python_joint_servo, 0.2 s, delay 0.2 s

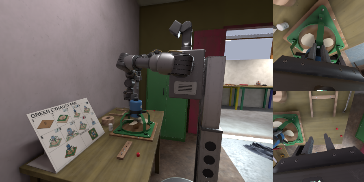R joints 122 39 -122 112 -71 19 -37, 496 -299 302, 0 0 -100, 27 -96 0, 36. L joints 97 -14 -113 77 -72 19 -44, 460 -47 160, -12 10 -99, -70 -71 2, 16. Torso joints 789. Base. Camera 51 950 459, 34 -93 -14, -94 -34 0
right.servo_j([2.126, 0.676, -2.124, 1.948, -1.243, 0.325, -0.638])
right.gripper.move(0.036)
left.servo_j([1.689, -0.245, -1.979, 1.352, -1.265, 0.330, -0.762])
left.gripper.move(0.016)
torso.move(0.789)
base.move(0.000, 0.000, 0.000)

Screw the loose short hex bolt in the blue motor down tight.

left.servo_j([1.692, -0.248, -1.984, 1.350, -1.262, 0.332, -0.784])
left.gripper.move(0.008)
